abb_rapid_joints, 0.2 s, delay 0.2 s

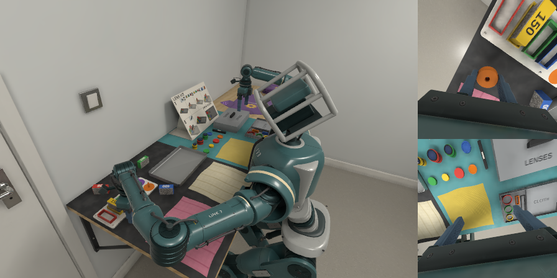R joints -3 119 20 97 121 -101 16, 363 -431 238, 0 0 -100, 0 -100 0, 110. L joints 104 64 -102 92 96 -91 48, 474 379 56, 0 1 -100, 35 -94 -1, 42. Torso joints 250. Base. Camera -15 723 716, 40 -76 -51, -88 -48 2
T_ROB_R: MoveAbsJ [-2.9,119.2,19.6,97.2,121.5,-100.5,16.0], vmax, fine, tool0;
T_ROB_R: g_MoveTo 110.0;
T_ROB_L: MoveAbsJ [103.9,64.1,-101.6,92.4,95.6,-91.1,48.5], vmax, fine, tool0;
T_ROB_L: g_MoveTo 42.3;
Set_torso [249.7];
Set_base [0.0,0.0,0.0];

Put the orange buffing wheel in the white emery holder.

T_ROB_L: MoveAbsJ [105.1,51.1,-100.5,85.8,98.9,-92.6,54.6], vmax, fine, tool0;
T_ROB_L: g_MoveTo 32.6;
Set_base [-0.2,0.0,0.0];
